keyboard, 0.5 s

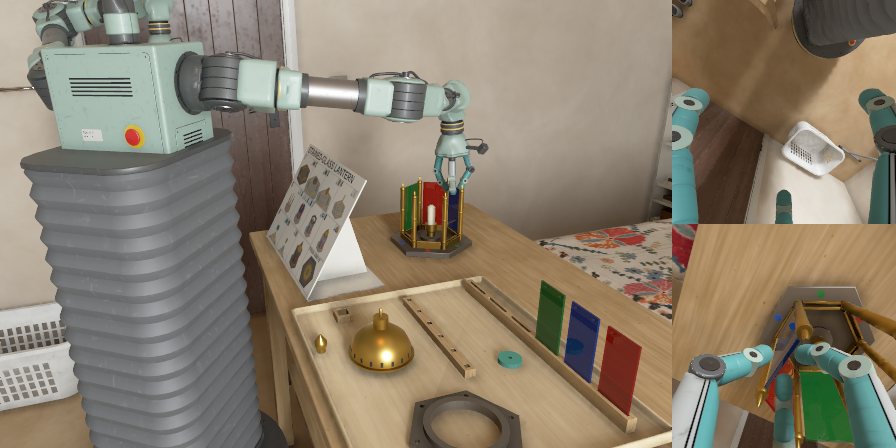R 301 435 1396, 6 100 2, -96 6 -28, 25, tips 0 -21 147, 18 10 147, -18 10 146. L -492 167 1590, 0 100 0, -11 0 -99, 142, tips 0 82 147, 71 -41 147, -71 -41 147. Base. Camera 1371, -1 35 93, 100 4 0

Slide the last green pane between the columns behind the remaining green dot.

R> a4 r36 s73 e1 x1
